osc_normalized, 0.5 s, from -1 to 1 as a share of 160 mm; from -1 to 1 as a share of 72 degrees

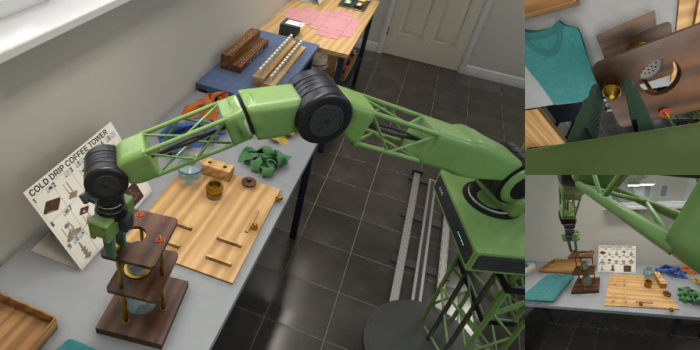R 1096 323 320, 0 0 -100, -27 -96 0, 32. Base. Camera 816 1062 1189, -4 -78 -63, -99 -3 10

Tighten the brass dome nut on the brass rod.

[0.000, 0.000, 0.000, 0.000, 0.000, 0.007, 0.98, 0.000, 0.000, 0.000]
